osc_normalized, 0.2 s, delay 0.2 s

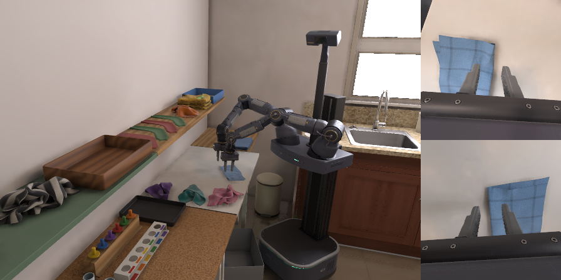R 408 -433 811, 2 -1 -100, -96 30 -3, 35. L 462 -256 812, 4 -1 -100, 96 -29 4, 35. Base. Camera 1540 1276 1670, -49 -81 -33, -86 52 1

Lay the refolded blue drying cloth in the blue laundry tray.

[-0.023, 0.059, 0.001, 0.038, -0.075, -0.194, 0.16, 0.036, 0.199, 0.114, 0.005, 0.023, 0.042, 0.36, 0.000, 0.000, 0.000]
